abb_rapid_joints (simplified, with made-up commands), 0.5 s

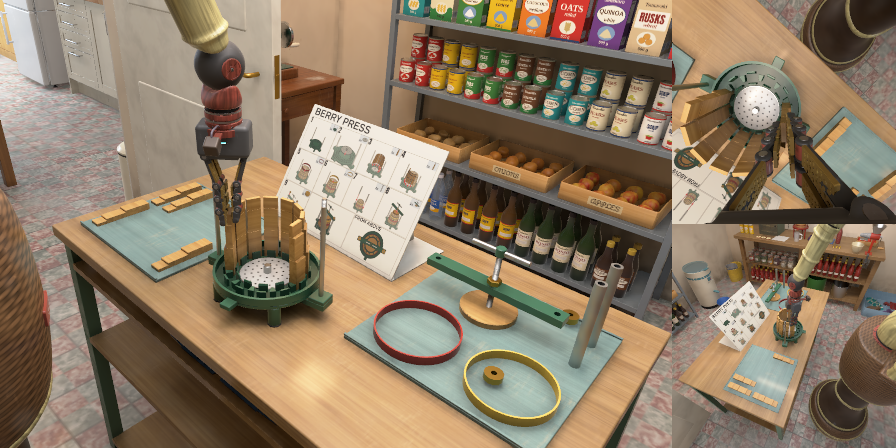R joints -16 24 30 102 1 23 -49, 522 142 186, 1 1 -100, -90 43 -1, 7. Torso joints 393. Base. Camera 314 -773 678, 37 79 -48, 91 -40 4
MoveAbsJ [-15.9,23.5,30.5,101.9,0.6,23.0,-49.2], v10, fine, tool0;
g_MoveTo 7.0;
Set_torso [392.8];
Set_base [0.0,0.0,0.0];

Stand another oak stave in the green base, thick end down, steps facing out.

MoveAbsJ [-15.9,23.5,30.5,101.8,0.7,23.0,-49.3], v10, fine, tool0;
g_MoveTo 19.1;
